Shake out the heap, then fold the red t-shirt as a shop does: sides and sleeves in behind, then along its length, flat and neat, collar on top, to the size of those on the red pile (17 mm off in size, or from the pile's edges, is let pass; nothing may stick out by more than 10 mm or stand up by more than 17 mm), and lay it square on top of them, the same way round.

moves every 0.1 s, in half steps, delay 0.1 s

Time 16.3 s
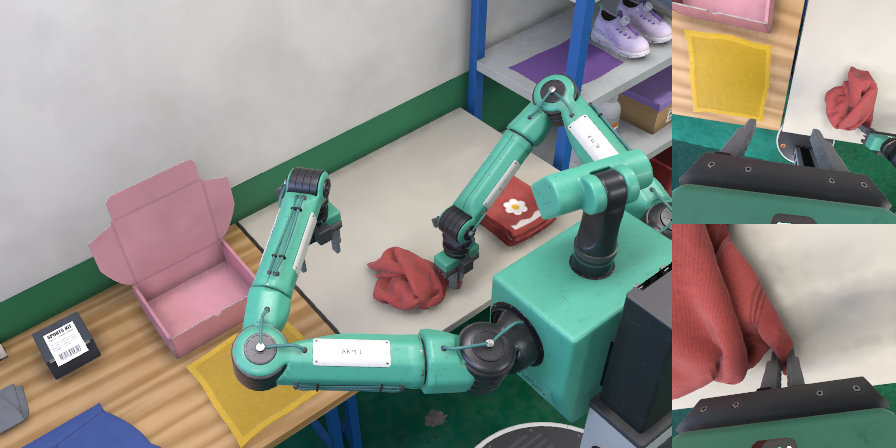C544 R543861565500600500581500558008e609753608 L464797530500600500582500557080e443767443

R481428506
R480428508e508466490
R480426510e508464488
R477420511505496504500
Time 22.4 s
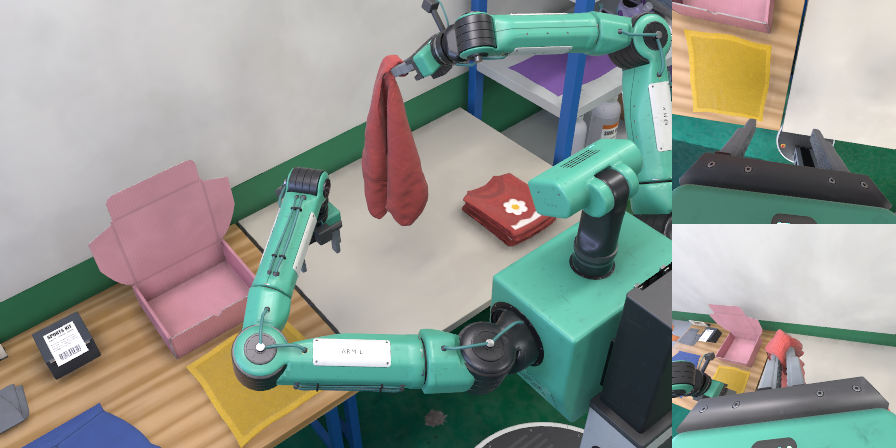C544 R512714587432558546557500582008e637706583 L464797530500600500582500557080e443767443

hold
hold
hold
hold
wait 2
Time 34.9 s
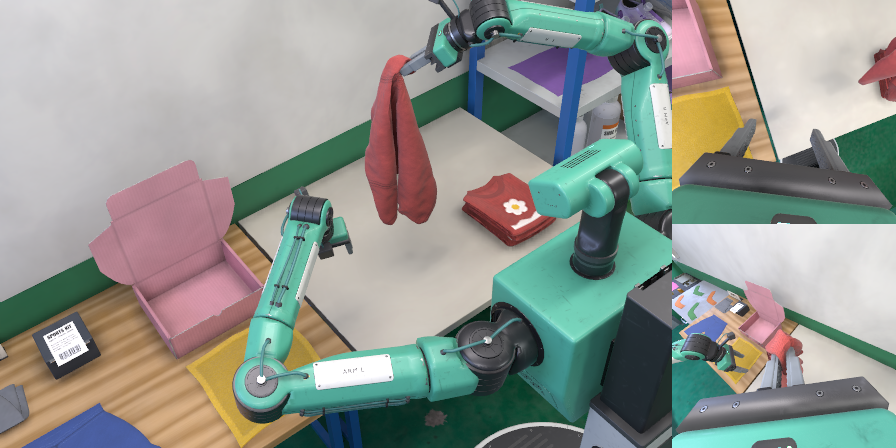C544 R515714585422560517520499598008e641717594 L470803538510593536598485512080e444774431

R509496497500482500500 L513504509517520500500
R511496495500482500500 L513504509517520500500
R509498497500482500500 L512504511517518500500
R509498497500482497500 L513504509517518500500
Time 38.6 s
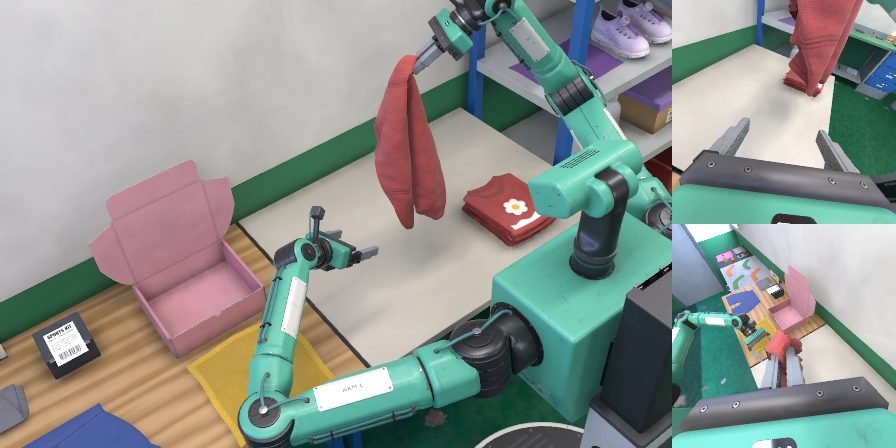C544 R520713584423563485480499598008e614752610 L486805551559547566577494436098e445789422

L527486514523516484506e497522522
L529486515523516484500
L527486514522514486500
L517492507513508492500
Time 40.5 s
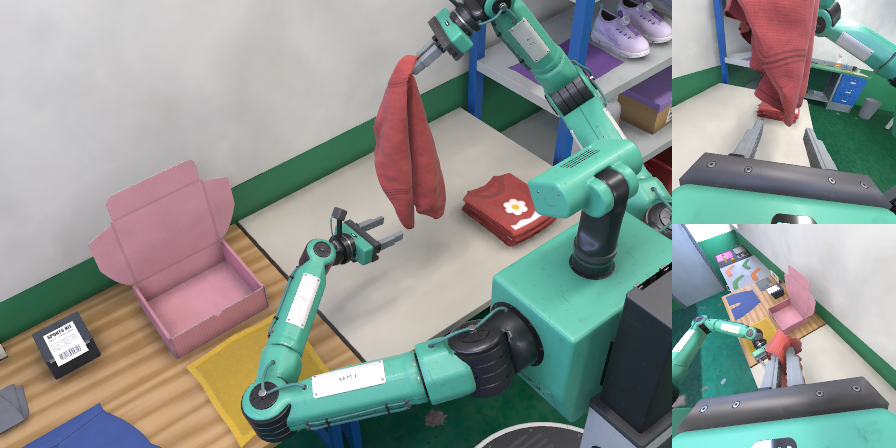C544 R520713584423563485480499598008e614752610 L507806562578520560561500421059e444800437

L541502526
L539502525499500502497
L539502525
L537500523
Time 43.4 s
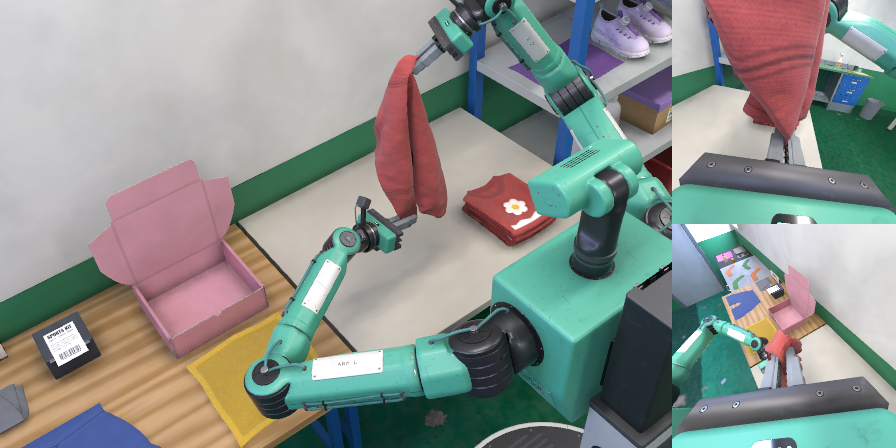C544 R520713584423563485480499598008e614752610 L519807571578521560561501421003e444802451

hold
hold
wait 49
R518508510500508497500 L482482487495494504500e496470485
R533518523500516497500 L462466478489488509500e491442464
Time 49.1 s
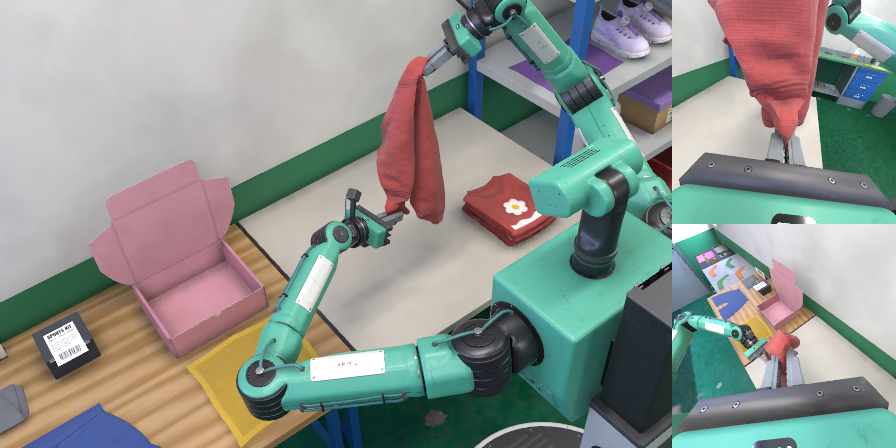C544 R527718589424565495494500600008e622754612 L509799566570532565568499427003e442789442

R538524526501518496500 L451458473488484514500
R538520526499520494500 L452458474488486514500
R538522526499520494500 L452458474489486512500
R538522526499518494500 L454458475488486511500
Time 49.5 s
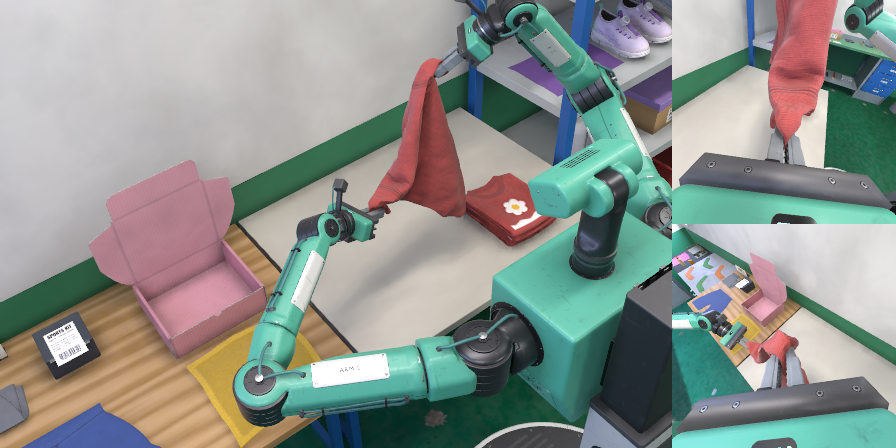C544 R534723595427568506508500600008e629756614 L498791560559544568576500435003e443780433

R531524522500514497500 L464448482489486509500
R526526518500508497500 L475438495487486508500e501462506
R525526517500506497500 L481434499487486508500e500460517
R525524517500506497500 L481434499488488506500e502458521
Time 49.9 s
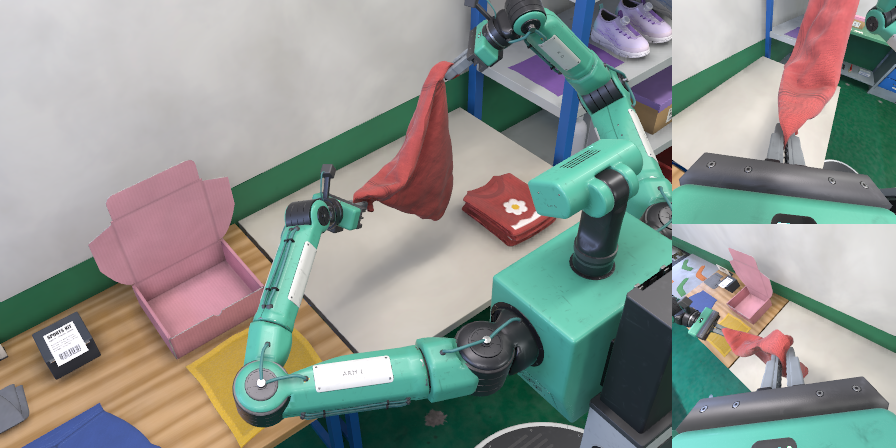C544 R540729600430570513519500598008e636759616 L489780557548554570583499444003e444774430

R525524517500506497500 L481436496488488506500
R524526514500504497500 L481434496488488506500
R524524514500504497500 L481434496488486506500
R523524516498506496500 L481434499488486506500
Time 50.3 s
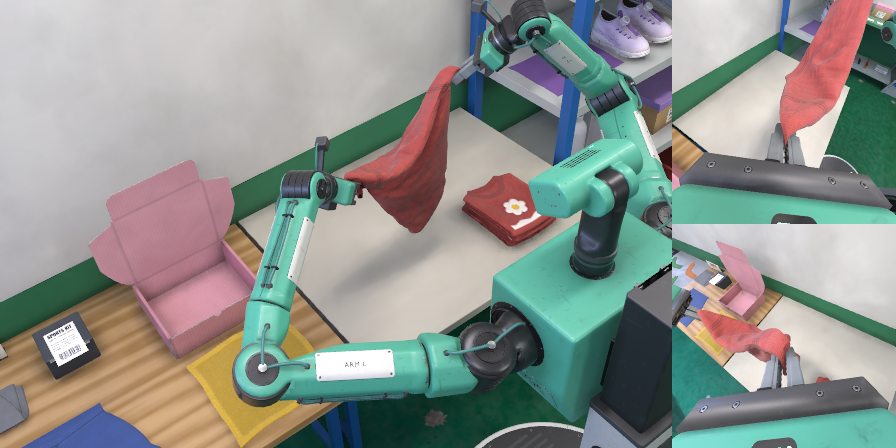C544 R545735604432572516523500597008e641763617 L484766556538562568588499452003e444765434

R523526516498506496500 L481434496488488506500
R523526516500506497500 L481434496488488506500
R523524516500506497500 L481434496488486506500e511452527
R524522514500504497500 L481438496488488506500e512454525
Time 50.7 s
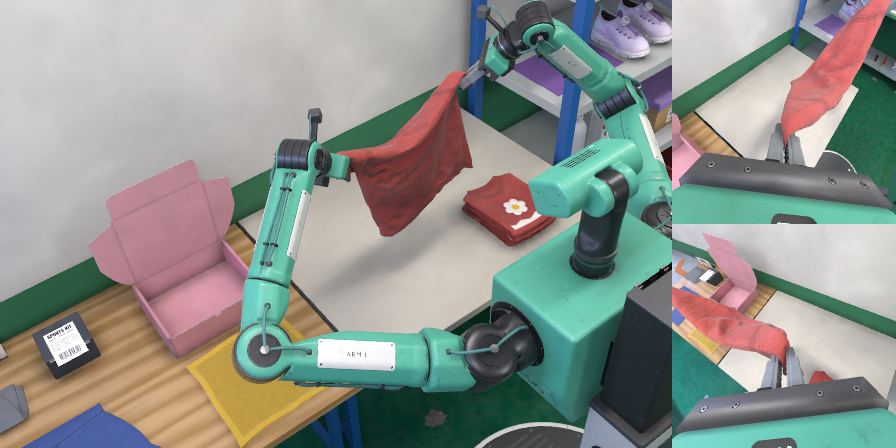C544 R550741607435573518527500596008e646766618 L479752556529570566592499461004e446757439

R516514509 L491460496494492505500e509470518
hold
hold
hold
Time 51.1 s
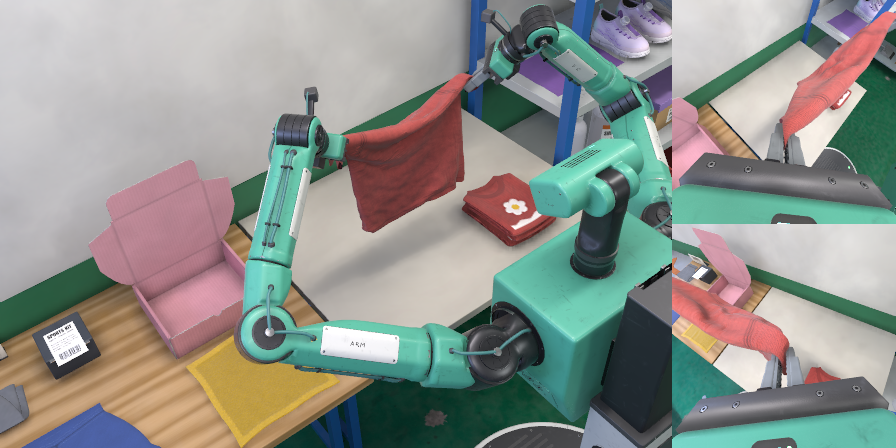C544 R553744610436574519528500596008e650769618 L477744556522574563594500467004e447750442

hold
hold
L501498498
L501498498
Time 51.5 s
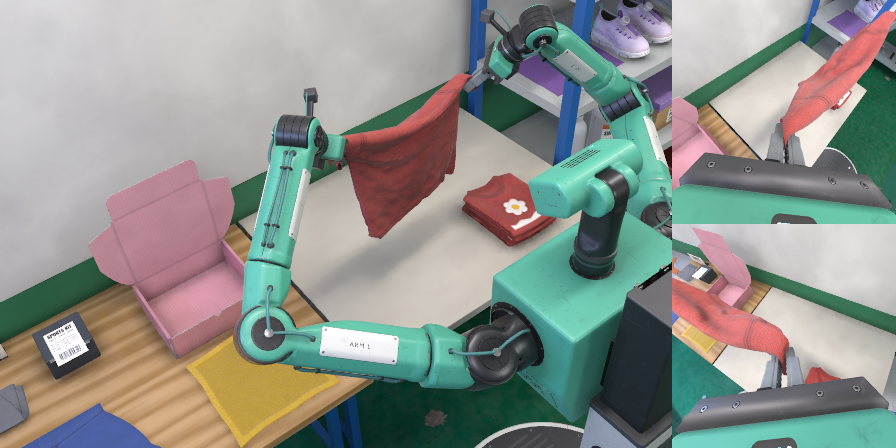C544 R552744610436574519528500596008e650769618 L477744556522574563594500467004e447750442

hold
hold
hold
hold
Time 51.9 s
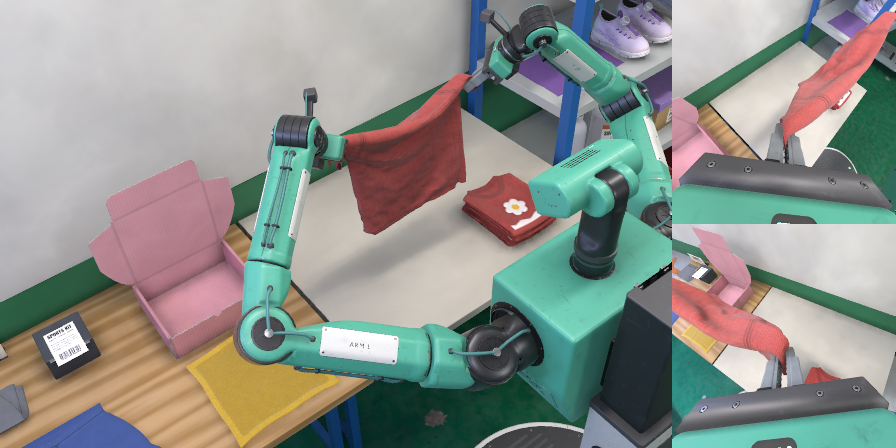C544 R552744610436574519528500596008e650769618 L476744556522574563594500467004e447750442

hold
hold
hold
hold
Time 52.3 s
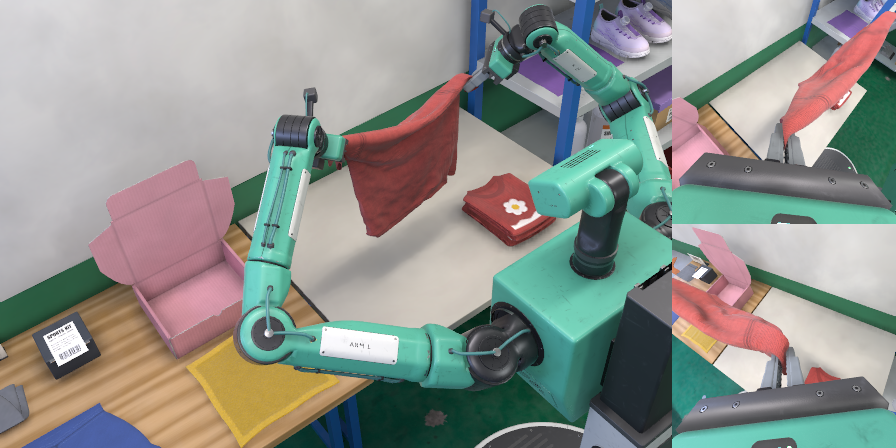C544 R552744610436574519528500596008e650769618 L477744556522574563594500467004e447750442

hold
hold
hold
hold
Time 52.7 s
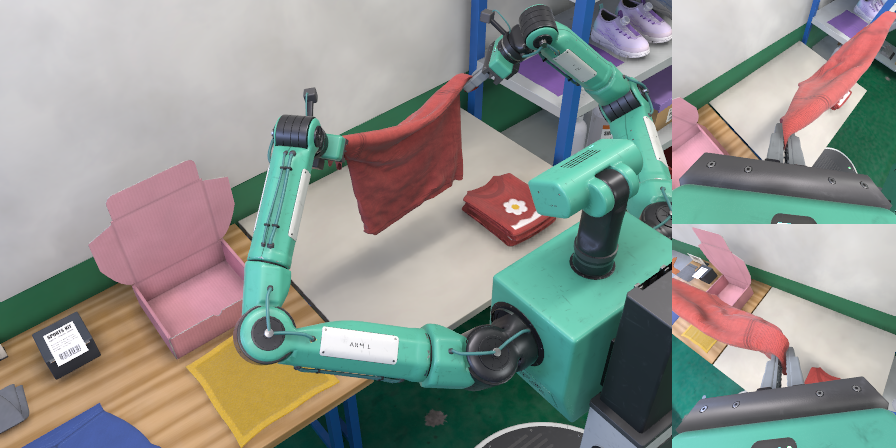C544 R552744610436574519528500596008e650769618 L477744556522574563594500467004e447750442

hold
hold
hold
hold
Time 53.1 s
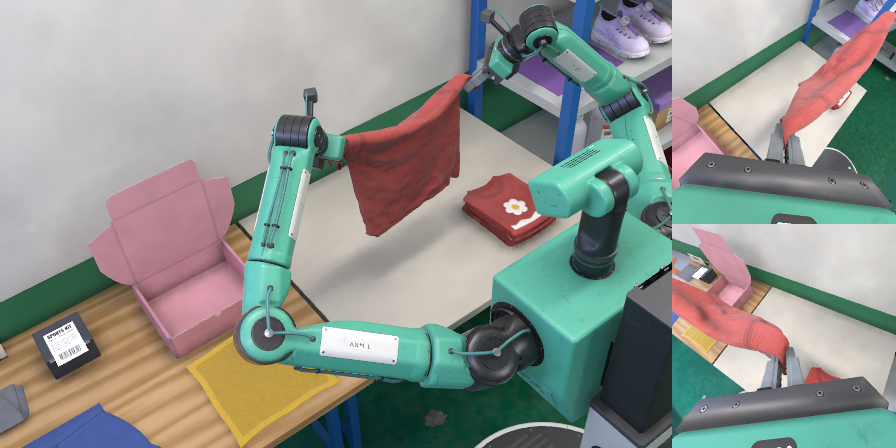C544 R552744610436574519528500596008e650769618 L477744556522574563594500467004e447750442

hold
hold
hold
L501498498
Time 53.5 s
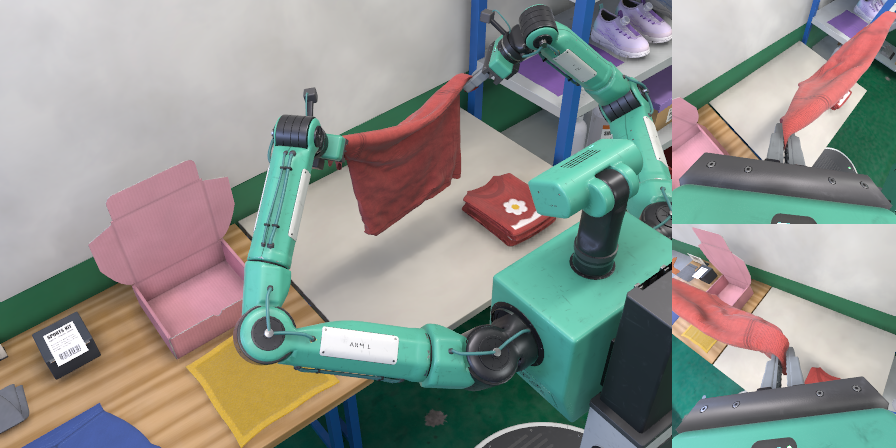C544 R552744610436574519528500596008e650769618 L477744556522574563594500467004e447750442

R507498500 L498498496
R507486507 L492488497
R492430526 L480430518
R474380541 L471380538e523436575
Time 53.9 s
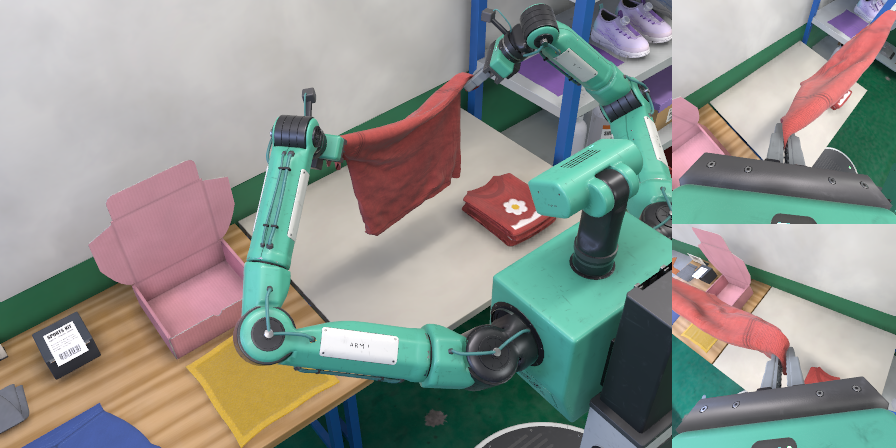C544 R553743610436574519528500596008e650768618 L475743555522574563594500466004e447750442

R479410530 L481408531e522446556
R499480504 L499478504500500500500
R527572465502502501500 L526572462
R550646432 L548648431e471582405
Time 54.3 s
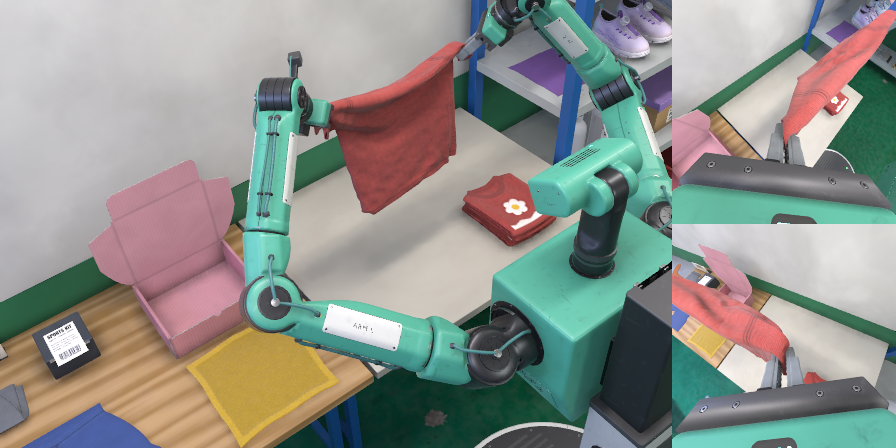C544 R549728616436575518528501596008e642758616 L471727561523574563594500466004e451742451

R552654429 L550654428e479582400
R532586457 L532584457
R502496501 L503496500
R468400546 L469402544
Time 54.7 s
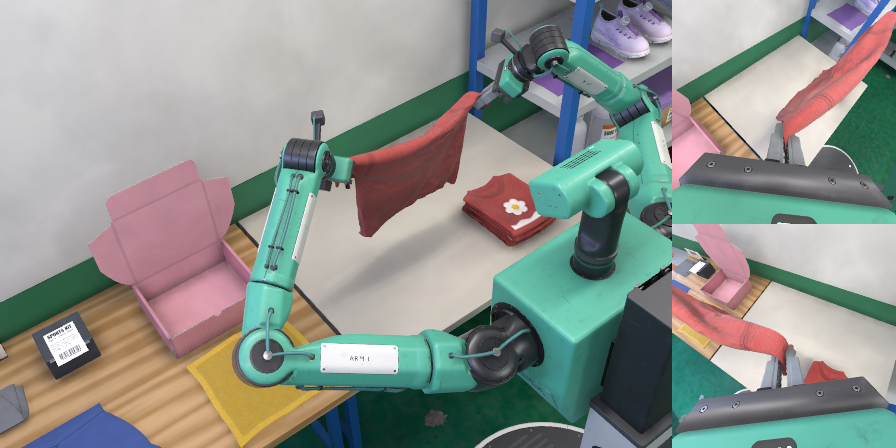C544 R558753604436574520529500596008e657775618 L480753549522574564594501467004e447756434

R449338574 L449338574e524410612
R460360557 L461360560e529418595
R485436521 L488434524
R516530480 L518530478
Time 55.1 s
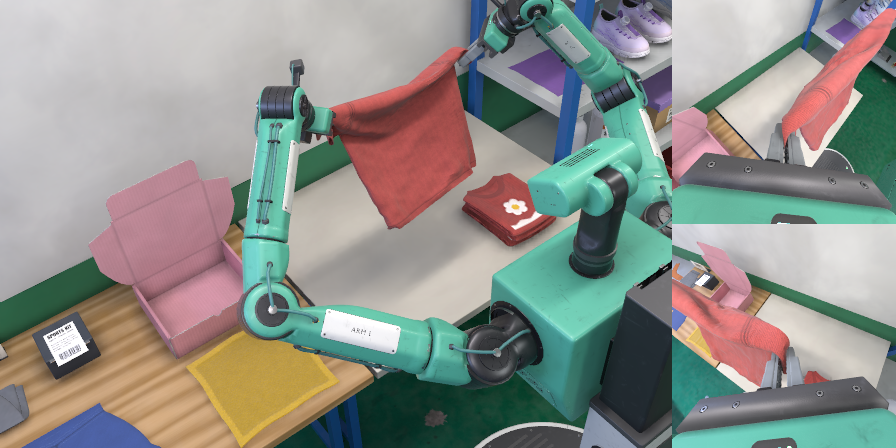C544 R549728616436575518528501596008e643758616 L471728561523574563594499466004e450742451

R543620442 L541620441e474568418
R554666426 L551668423e474590394
R540618445 L539618444e487562428
R515540481 L515540481
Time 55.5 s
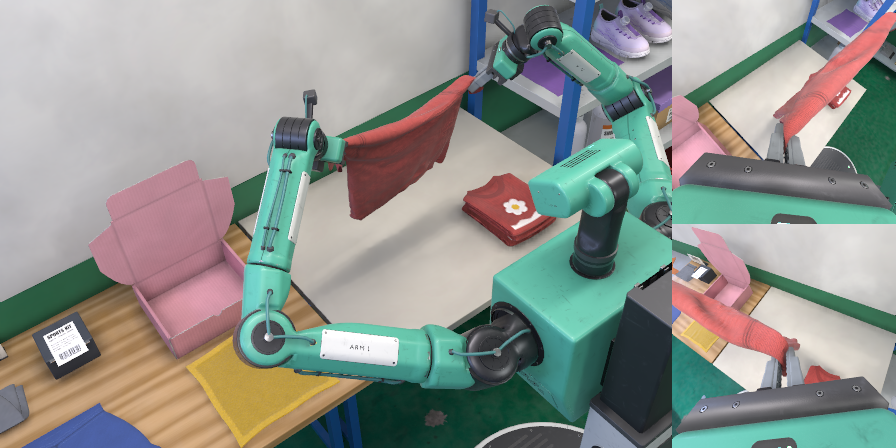C544 R556748607436574520529500596008e654771618 L478748551522574563594500467004e447753438

R489490519 L490490518
R471468541 L471468541
R477472533 L477472533
R493488510 L492488511
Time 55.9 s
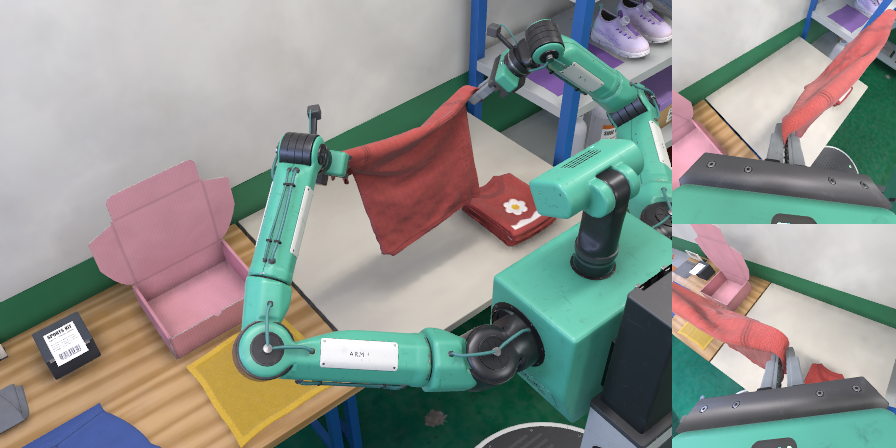C544 R555750609436574519529500596008e654773618 L477750553523574563594500466004e447754439

hold
hold
hold
hold
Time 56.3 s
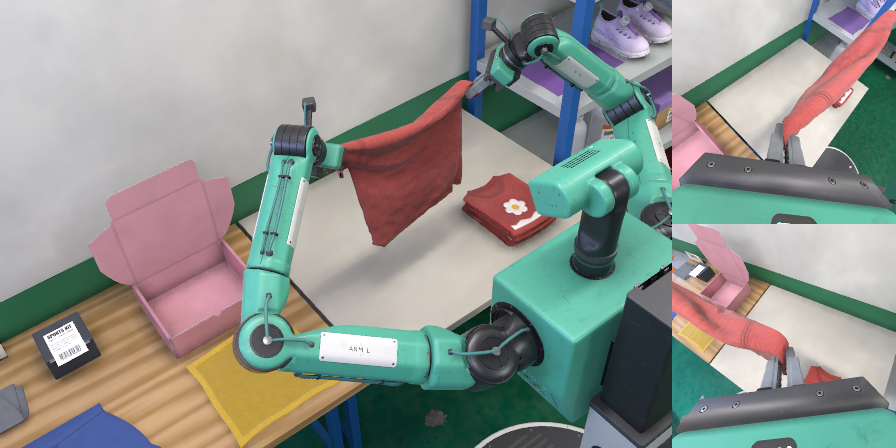C544 R554749610436574519529500596008e652772618 L476749555523574563594500466004e447753440

R502500501
L504498498
hold
hold
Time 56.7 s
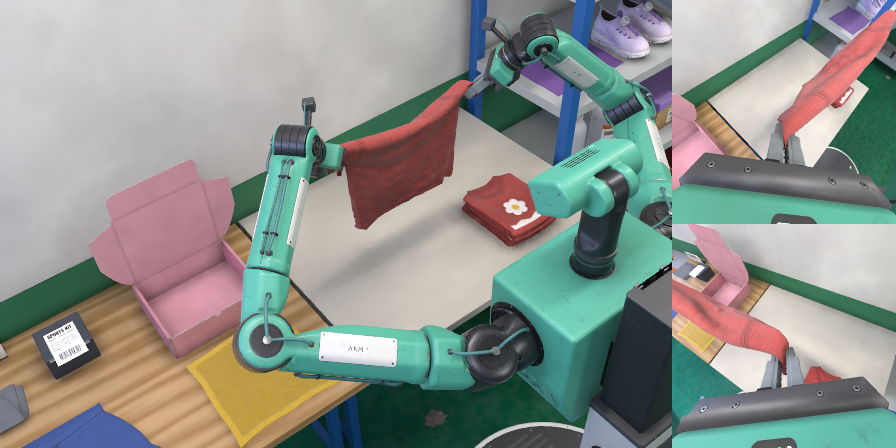C544 R553749610436574519529500596008e652772618 L475749555523574563594500466004e447753440

hold
hold
hold
hold
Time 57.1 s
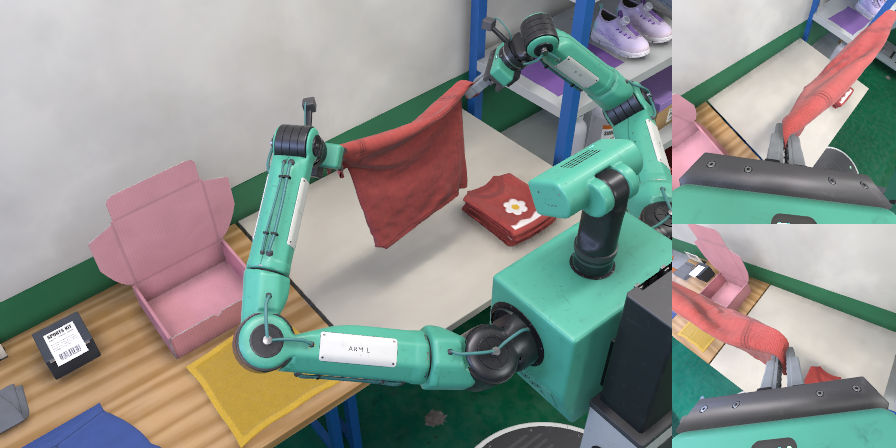C544 R553749610436574519529500596008e652772618 L475749555523574563594500466004e447753440

hold
hold
hold
hold
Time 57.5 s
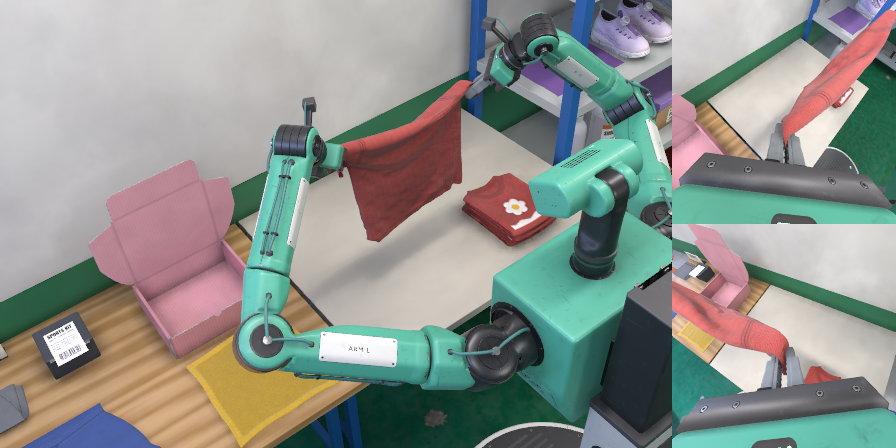C544 R554749610436574519529500596008e652772619 L475749555523574563594500466004e447753440

hold
R499510470500504497500 L481510513497506500500
R496522439498510496500 L462522530496512502500
R491528428498512496500 L452528537495512504500
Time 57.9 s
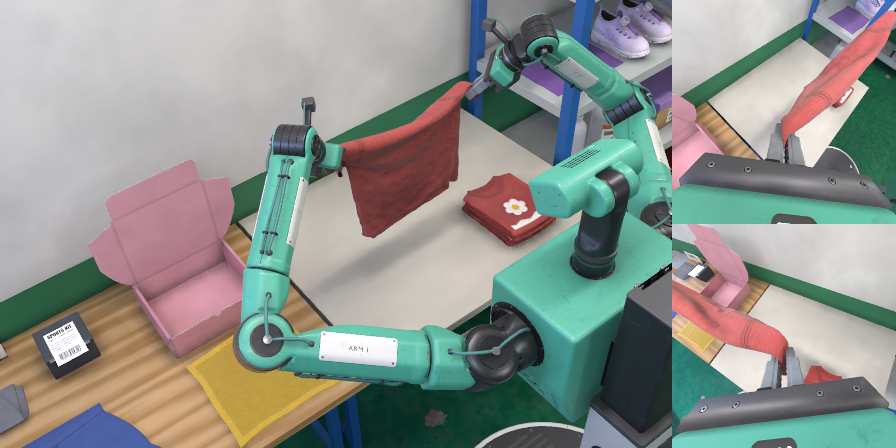C544 R554750608437575520530500595008e652772619 L474750556524575562594500465004e446754442

R493528429499510497500 L452528537495512504500e499500540
R494526428501510496500e487472498 L454526534496514502500
R497526427498510496500e485462494 L457526534496514502500
R490522434498510496500 L467524530496512502500
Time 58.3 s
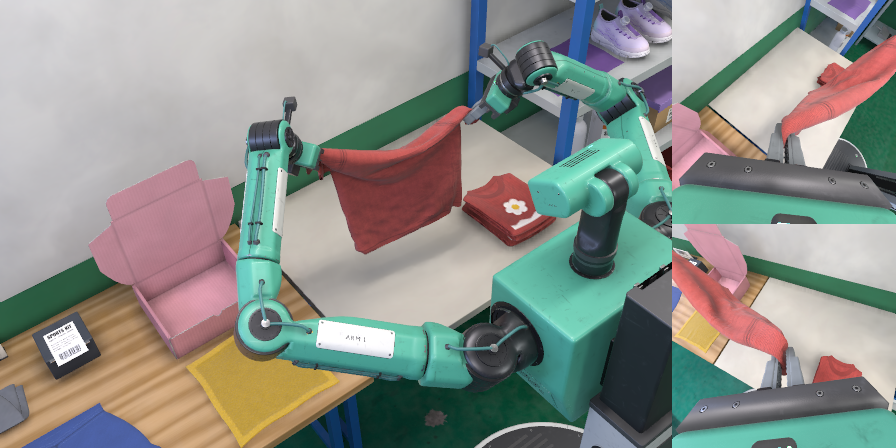C544 R551757591441577525539500592008e647766618 L462757565529578556589500454004e446755452

R484522443498508496500 L477522530498510503500
R480520445498506496500e467466492 L479520530498508503500
R483520444498508496500e474456489 L481518528498508503500
R484518443497508498500 L483516527498510503500
